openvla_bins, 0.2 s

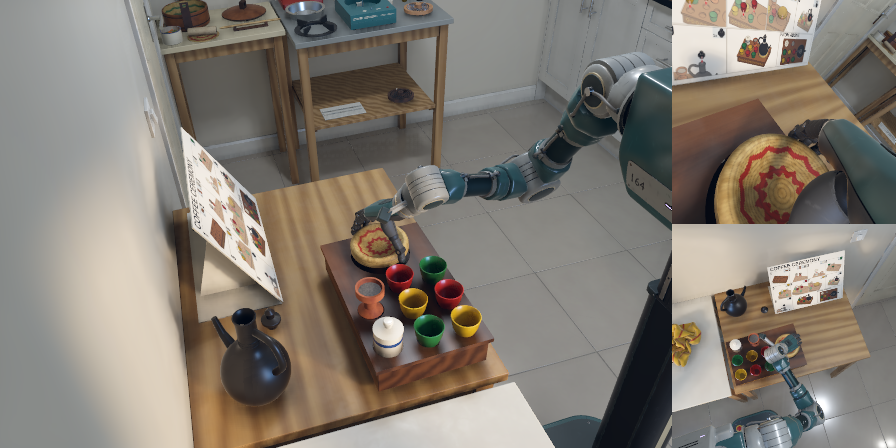R 93 46 1332, -1 80 60, -69 -44 58, 96, tips 15 -23 117, 22 115 119, 4 115 121, -12 112 119, -28 105 102. Base. Camera 1836, -6 -78 -63

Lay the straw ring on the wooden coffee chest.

129 130 128 128 128 127 255 128 128 128 128 128 128 128 128 128 128 128 128 128 128 128 128 128 128
